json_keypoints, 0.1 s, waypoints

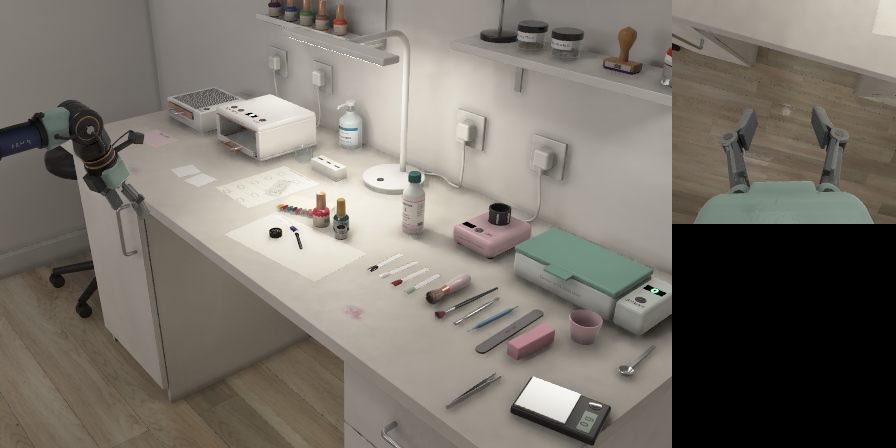R 381 51 826, 36 11 -93, 29 -96 0, 70. Base. Camera -151 -1302 1511, 55 69 -46, 78 -63 -1
{"arm": {"points": [338.3, 37.9, 937.0, 368.3, 93.7, 825.6, 394.1, 7.5, 825.7]}, "base": [0.0, 0.0, 0.000]}

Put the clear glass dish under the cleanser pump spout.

{"arm": {"points": [338.5, 38.1, 937.2, 368.4, 93.8, 825.7, 394.3, 7.6, 825.9]}, "base": [2.6, 0.2, 0.000]}
